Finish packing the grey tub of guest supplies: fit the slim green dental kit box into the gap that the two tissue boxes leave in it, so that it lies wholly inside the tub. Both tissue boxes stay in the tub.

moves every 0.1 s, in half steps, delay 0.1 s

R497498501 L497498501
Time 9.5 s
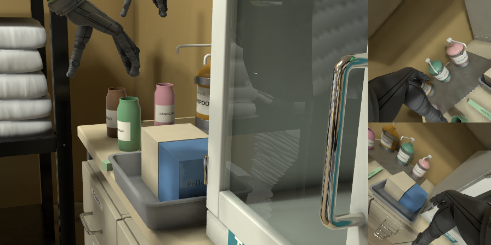C515 R467537468500600500593500536080t513490603i518589604m503590605r489590602l476588586e391513412 L476519576500600500407500464081t513510603i518411604m503411605r489410602l476412586e393475613

Rm500499500
Ri498500500m500484499r500491501l500498501
Ri496500500m500463488r500464495l502480506
Ri496500500m501452468r502446473l505455497
Ri497500500m502463463r502455456l506447474
Rm502482471l504465460
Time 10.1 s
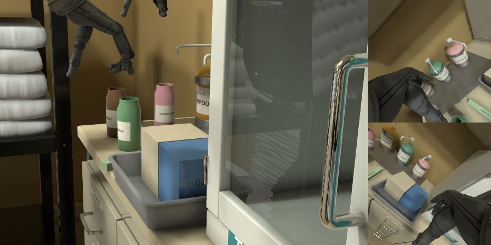C515 R467537468499600500593500536065t513490603i514589604m504546586r490545589l479556590e391513412 L477519576500600500407500464081t513510603i518411604m503411605r489410602l476412586e393475613

Rm501495487
Rm500498494l500501485
Rm500500496r500500495l500500496
R500506515498494499500t500506501i500495501l500500498e506490502
R508518535498486499500t500511501i500489501e521482506
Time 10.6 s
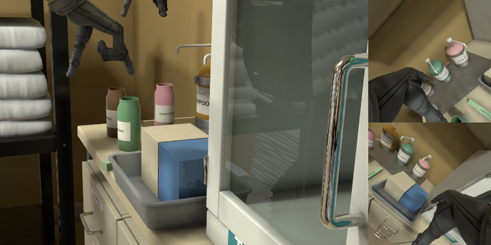C515 R467537468499600500593500536060t513489603i513589604m505536563r491533557l482533551e391513412 L477519576500600500407500464081t513510603i518411604m503411605r489410602l476412586e393475613

R516536564497474497500t500512501i500488501e552490505
R518552591495460496500t500513500i500487500 L497500503
R516562607494448493500t500512500i500488500
R509568613494442493500t500506500i500493500 L497500501
R501568612495438491500t501520498i501481498m500500498r500501498l501500498
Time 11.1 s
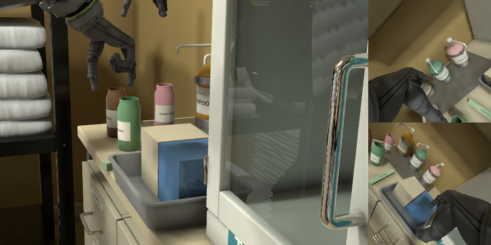C515 R471545483502600497583500556033t513508604i513570605m505537563r491533555l482533550e403513412 L477519576500600500407500464081t513510603i518411604m503411605r489410602l476412586e393475613

R493566609495436491500t500501500i500499500m500500499r500501500l501500500
R486564606495434490500t501515498i501486498m500500499r500500499l501500499
R483562603495434490500t499495501i499507501m500500501r500500501l500500501e620640550
R479564601497434490500e602624557
R478562599498434488500e582596558
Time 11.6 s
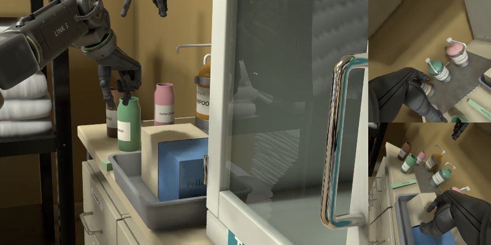C515 R470559504509599495551499586018t513518604i513561605m505537562r492534555l482533550e428534417 L477519576500600500407500464081t513510603i518411604m503411605r489410602l476412586e393475613

R475564596498432488500t500496500e569574559
R474562593498432488500
R471564590500432489500
R470564587500432489500
R471566583503432488500
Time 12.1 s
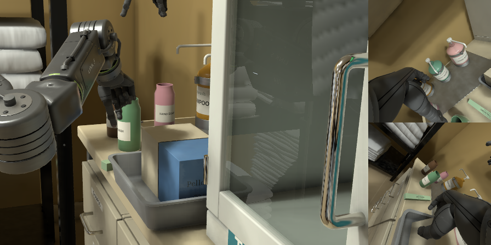C515 R466570521517599500511498599027t513512605i513567606m505537562r491534555l482533550e443552429 L476519576500600500407500464081t513510603i518411604m503411605r489410602l476412586e393475613

R470568581504432489500
R471570579504432489500
R470572576506432490500
R474572567506436491500
R477570558506444491500
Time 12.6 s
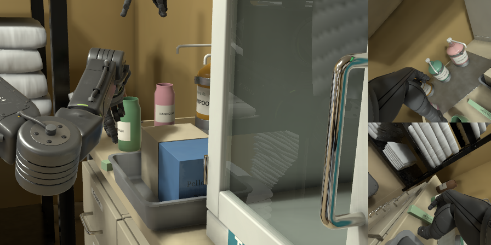C515 R461584537522597511464497593027t513512605i513567606m505537562r491534555l482533550e449565443 L476519576500600500407500464081t513510603i518411604m503411605r489410602l476412586e393475613

R483564543505456493500
R488556530504470495500
R493540519
R494522509501492498500
R497508503
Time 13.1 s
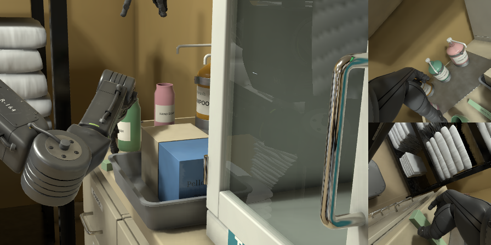C515 R458598546521596521438497579027t513512605i513567606m505537562r491534555l482533550e450573450 L476519576500600500407500464081t513510603i518411604m503411605r489410602l476412586e393475613

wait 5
R497498501
hold
R496496500
hold
R497498501
hold
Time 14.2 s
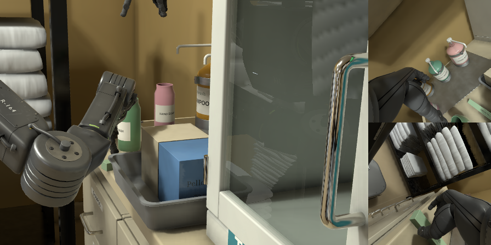C515 R458598546521596521437497578027t513512605i513567606m505537562r491534555l482533550e450573451 L476519576500600500407500464081t513510603i518411604m503411605r489410602l476412586e393475613

hold
R497500501
R497504503
R496508505
R495512507
R495512507
R496514505
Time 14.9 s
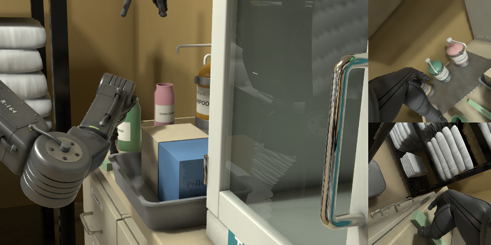C515 R458599547521596521437497578027t513512605i513567606m505537562r491534555l482533550e450574451 L476519576500600500407500464081t513510603i518411604m503411605r489410602l476412586e393475613

R497514503
R497514501
R498514499
R498514499502500501500
R498514499
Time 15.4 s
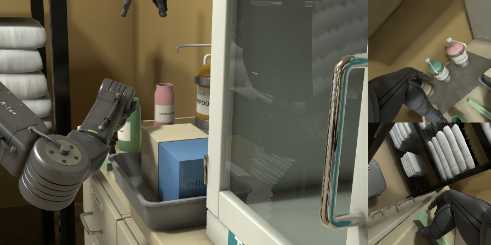C515 R457602548521596521437497578027t513512605i513567606m505537562r491534555l482533550e449575452 L476519576500600500407500464081t513510603i518411604m503411605r489410602l476412586e393475613

R497510501
hold
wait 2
Rt500503500i500498500
Rt500506500i500495500
Rt500506500
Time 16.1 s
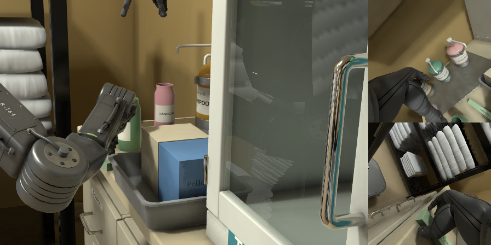C515 R457604548521595521437496578027t513512605i513566606m505537562r491534555l482533550e448576451 L476519576500600500407500464081t513510603i518411604m503411605r489410602l476412586e393475613

Rt500505500i500494500
Rt500505500i500494500
Rt500504500i500494500
Rt500504500i500494500
Rt500505500i500494500
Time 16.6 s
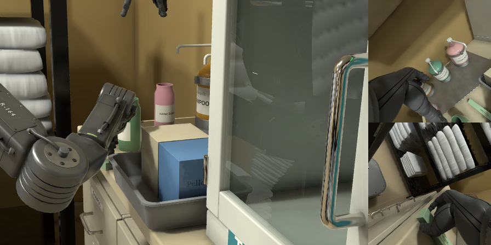C515 R457604548521595521437496578015t513520605i513558606m505537562r491534555l482533550e448576451 L476519576500600500407500464081t513510603i518411604m503411605r489410602l476412586e393475613

Rt500502499i500497499
Rt500507498i501493498m500500499r500500499l500500499
Rt501511497i502489496m500500497r500500497l500500498
Rt501513497i502488497l501500498
Rt501513497m500500497l501500498
Ri501489497m500500497r500500498l501501498
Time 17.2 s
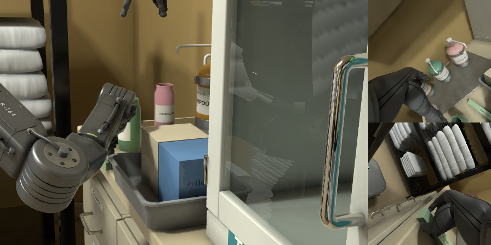C515 R457604548521595521437496578012t513521604i513555605m505537560r492534553l482533549e448576451 L476519576500600500407500464081t513510603i518411604m503411605r489410602l476412586e393475613

Rr500500498
R497486501i501488496m500500497r500500498l500500498
R497466501
R500438500500502500500m500500498r500500498l500500498e522472509
R504412501500504500500m500500498r500500498e535450505
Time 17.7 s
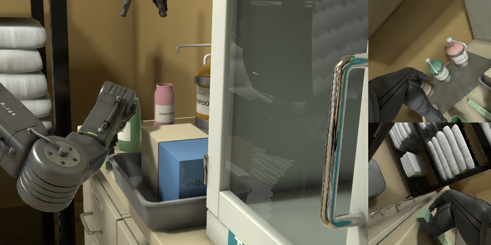C515 R457603548521595521437496578012t513522604i513555605m505537556r492534551l482533546e449575451 L476519576500600500407500464081t513510603i518411604m503411605r489410602l476412586e393475613

R508390501500516500500e540436503
R511374500500532500500m500500498r500501498l500501498e542418497
R513370499500550500500e536418495
R515374495500562500500e532416495
R516388491500568500500e526414495
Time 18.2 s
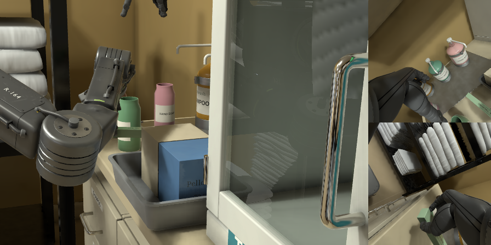C515 R459582548524596518449496586012t513522604i513555605m506537553r492535548l482534543e456563451 L477519576500600500407500464081t513510603i518411604m503411605r489410602l476412586e393475613

R518400488500570500500e521408489
R519412484500572500500i502489497m500501499r500501499l500501500e517406490
R519422479502574501500e511406489
R517432474502574501500e505406493
R516440470501574498500e502408494 Le502500501
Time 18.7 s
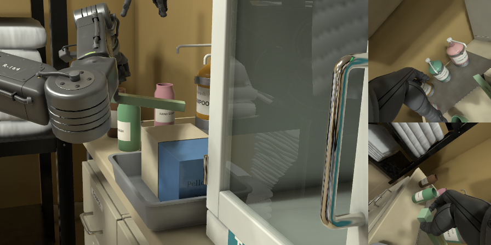C515 R464562544529596504495497600012t513522604i513555605m505538552r492535547l482535543e460545450 L476519576500600500407500464081t513510603i518411604m503411605r489410602l476412586e393475613

R515450467501574498500e498412499
R517460464500574500500e490400494
R518470460501574503500e480392490
R518476455502574505500e470386484
R517486451507574509500e462398481
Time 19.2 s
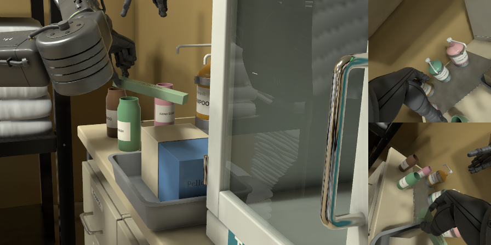C515 R467553538528596491539497592012t513522604i513555605m505538552r492536547l481535543e459526448 L476519576500600500407500464081t513510603i518411604m503411605r489410602l476412586e393475613

R515494446511574511500e458414477
R515508439515572512500e458440470
R515524435518570514500e459464467
R515548430522562515500e458494449
R513572428526550515500e455526435
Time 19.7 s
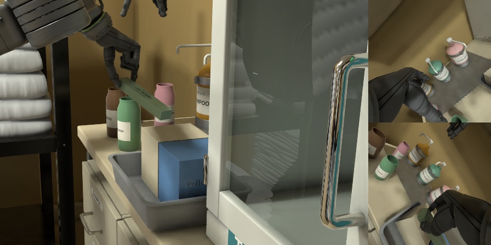C515 R471553526514598487582496557012t513522604i513555605m505538552r492536547l481535543e451510442 L476519576500600500407500464081t513510603i518411604m503411605r489410602l476412586e393475613

R512588438525532514500e461552435
R507592455520516510500
R503570475512506507500
R500542489506502502500
hold
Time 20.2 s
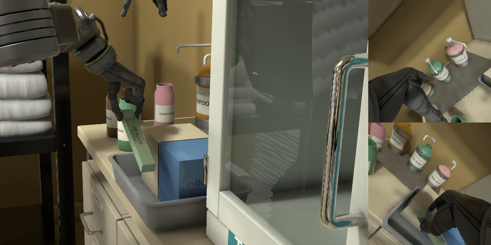C515 R473569515503600500593497536012t513522604i513555605m505538552r492536547l481535543e444518431 L476519575500600500407500464081t513510603i518411604m503411605r489410602l476412586e393475613

hold
hold
hold
R499518502
R501542503500502500500
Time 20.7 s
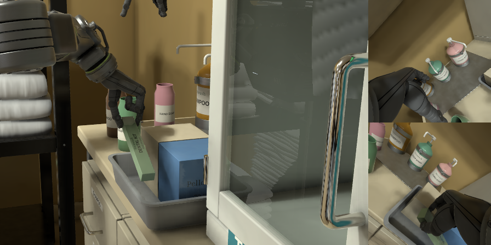C515 R473571515503600501593497536012t513522604i513555605m505538552r492536547l481535543e444520430 L476519576500600500407500464081t513510603i518411604m503411605r489410602l476412586e393475613

R503572503
R506590502
R506596502e523528513
R506588502e522530515
R503574503e519532512
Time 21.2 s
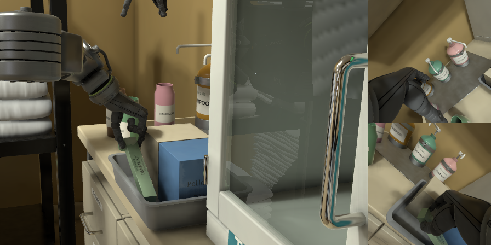C515 R475584515503600501594497535012t513522604i513555605m505538552r492536547l481535543e447524432 L477519576500600500407500464081t513510603i518411604m503411605r489410602l476412586e393475613

R503560503
R503548503
R505536504
R503526503
R503518503
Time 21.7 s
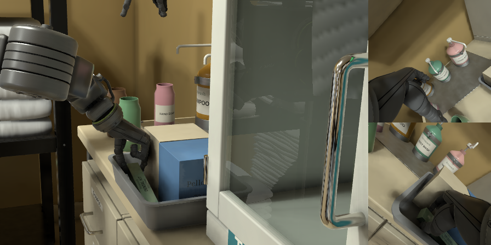C515 R476596515503600501594497535012t513522604i513555605m505538552r492536547l481535543e450529435 L476519576500600500407500464081t513510603i518411604m503411605r489410602l476412586e393475613

R501512503
hold
hold
hold
R498500499
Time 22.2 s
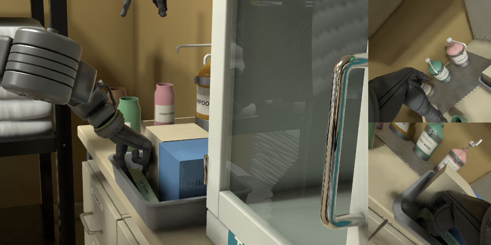C515 R477599516503600501594497535012t513522604i513555605m505538552r492536547l481535543e451530435 L476519576500600500407500464081t513510603i518411604m503411605r489410602l476412586e393475613

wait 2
R499500502t501506499i501494499
Rt499500500i500499500
Rt500499500i500501500
Rt500498500i500502500
Rt500498500i500502500
R500498500t500497500i500503500
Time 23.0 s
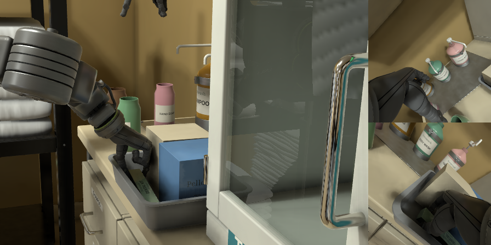C515 R477599516503600501594497535014t513520605i513556606m505538552r492536547l481535543e451530435 L476519576500600500407500464081t513510603i518411604m503411605r489410602l476412586e393475613

R500492500
R497484501i500503499
R497472501t500497499
R496460500i500502499
R492444499t500498500
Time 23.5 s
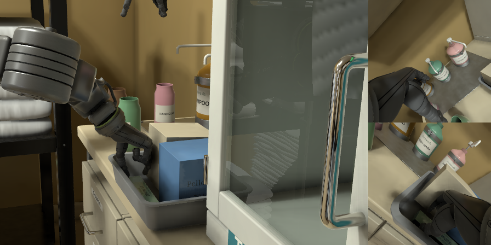C515 R477597516503600501594497535017t513518605i513559605m505538552r492536547l481535543e450530435 L477519576500600500407500464081t513510603i518411604m503411605r489410602l476412586e393475613

R490430498t500497500i500505500m500499502r500500501l500500501
R488410497t500499501m500499506r500499503l500498502
R488394497t500497500i500507500m500499507r500498506l501498505
R488384497t500497500i500507500m500499506l500499503
R488380497500500500500i500505501m500500505r500500503l501498503
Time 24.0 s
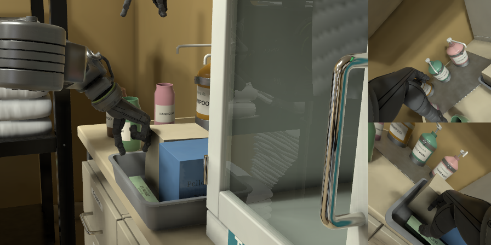C515 R476583515503600501594497535022t513515605i513564605m506537557r492534550l482534545e447526432 L476519576500600500407500464081t513510603i518411604m503411605r489410602l476412586e393475613

R488388497i500502501r500501503l501499502
R488402497i500498500r500500502l501499502
R490424498i500497500e488470497
R492444499r500500501l500500501e490472498
R494466500l500500501
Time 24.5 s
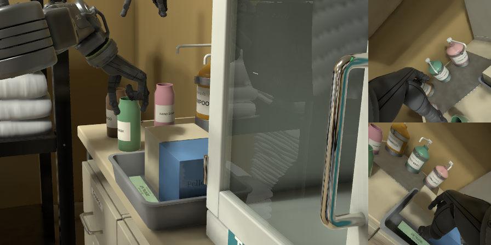C515 R474562514503600501594497535026t513513604i513567605m505537562r492534554l482532549e443520430 L476519576500600500407500464081t513510603i518411604m503411605r489410602l476412586e393475613

hold
R497494501
hold
hold
hold
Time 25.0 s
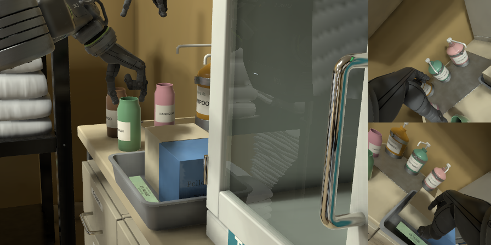C515 R473558514503600501594497535026t513513604i513566605m505537562r492534555l482532550e442517430 L476519576500600500407500464081t513510603i518411604m503411605r489410602l476412586e393475613

hold
hold
hold
hold
hold
